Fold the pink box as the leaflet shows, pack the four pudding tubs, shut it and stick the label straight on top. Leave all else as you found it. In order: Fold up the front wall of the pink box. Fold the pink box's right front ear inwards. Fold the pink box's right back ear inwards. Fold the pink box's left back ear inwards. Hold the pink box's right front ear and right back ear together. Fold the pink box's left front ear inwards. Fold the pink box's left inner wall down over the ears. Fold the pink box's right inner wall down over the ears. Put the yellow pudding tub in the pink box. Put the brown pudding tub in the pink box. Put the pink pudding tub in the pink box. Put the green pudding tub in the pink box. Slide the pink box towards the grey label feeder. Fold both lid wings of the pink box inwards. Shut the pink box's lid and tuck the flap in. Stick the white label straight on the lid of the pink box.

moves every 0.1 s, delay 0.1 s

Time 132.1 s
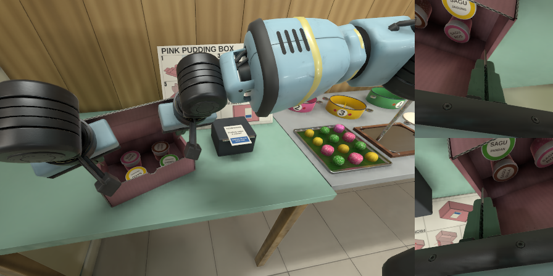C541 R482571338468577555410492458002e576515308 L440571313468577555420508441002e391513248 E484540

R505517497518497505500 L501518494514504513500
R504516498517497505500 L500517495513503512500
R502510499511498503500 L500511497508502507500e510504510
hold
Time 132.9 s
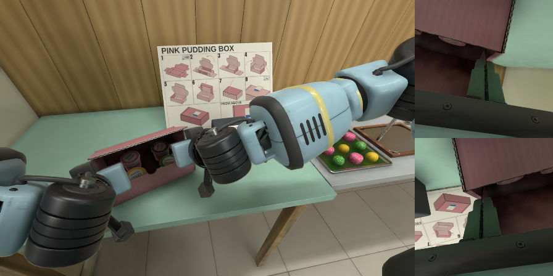C541 R484579336457555572413496451002e579524310 L441579310457555572415504447002e397516254 E484540

hold
hold
hold
R502499498
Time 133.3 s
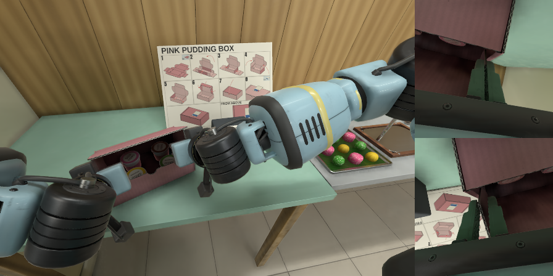C541 R484579336457555572413496452014e579524310 L441579310457555572415504447002e397516254 E484540

R510491489500499500500e509489495
R519483483500498499500e519483491
R527483493500493495500
R530487507499487492500
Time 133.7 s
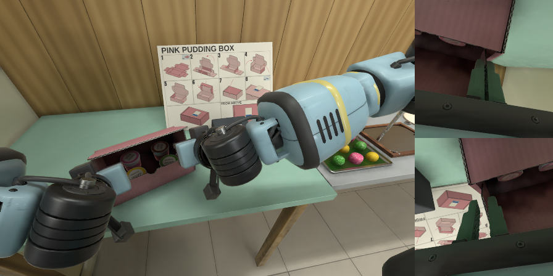C541 R489576332457555572413496451014e583520308 L441579310457554572415504447002e397516254 E484540

R524486511498484491500e543497483
R514481509498484490500e531497486
R507475506498484490500e520495488
R503472504499484490500e514498492
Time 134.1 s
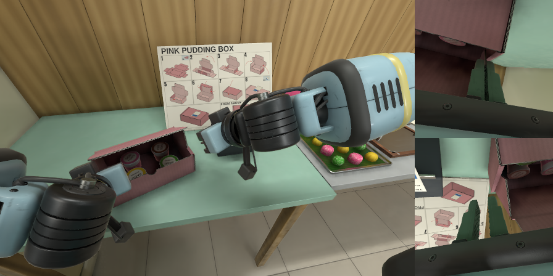C541 R498569335450562561426506434014e600518302 L441580310457555572415504447002e397516254 E484540

R501471503499484491500e509501496
R501473503499484490540e504502499
R498477501499483490540e499498500
R495481500498483490540
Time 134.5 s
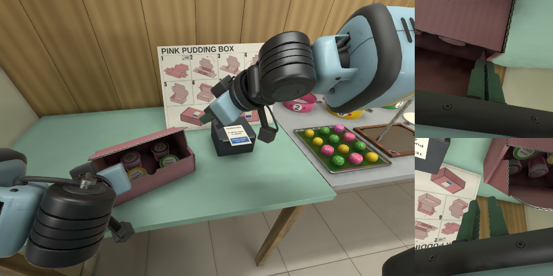C541 R499557337447570548445514418016e605518299 L441580310458555572415504447002e397516254 E484540

R491487500499484490539
R488494500499484490500
R485499499499484490500
R483501499499484491500
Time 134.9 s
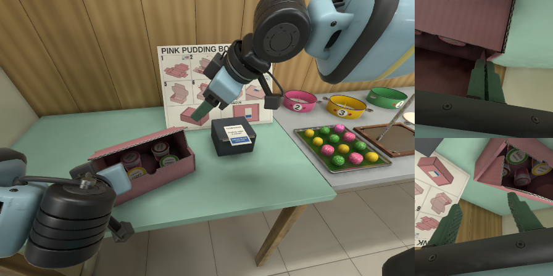C541 R496551336448579534469519407070e599515301 L441579310457555572415504447002e397516254 E484540

R482501499499484491500
R482501498499484490500
R482502498499484490500
R482502498499484491500
